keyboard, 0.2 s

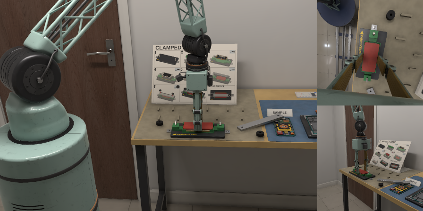R 122 750 1429, 0 100 0, 14 0 99, 62. Base. Camera 801, -3 42 91, 100 6 0

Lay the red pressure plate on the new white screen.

> z6
